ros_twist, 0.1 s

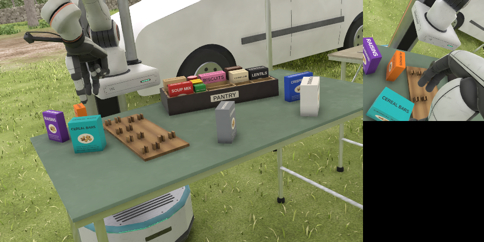R 523 -241 196, 1 0 -100, -84 55 -1, 71, tips 21 20 177, 34 112 178, 9 112 178, -14 57 94, -30 55 85. Base. Camera 1699 -524 491, -83 43 -34, 50 86 -12

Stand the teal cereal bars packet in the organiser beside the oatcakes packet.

twist: {linear: {x: -0.002, y: -0.007, z: -0.018}, angular: {x: 0.03, y: -0.01, z: 0.44}}
gripper: {position: 0.074}
thumb: {thumb_x: -0.001, thumb_y: -0.018, thumb_z: 0.000}
index: {index_x: 0.000, index_y: 0.031, index_z: 0.000}
middle: {middle_x: 0.000, middle_y: 0.023, middle_z: 0.002}
ring: {ring_x: 0.000, ring_y: 0.000, ring_z: 0.000}
little: {little_x: 0.000, little_y: 0.000, little_z: 0.000}
cmd_vel: {linear: {x: 0.000, y: 0.000}, angular: {z: 0.00}}
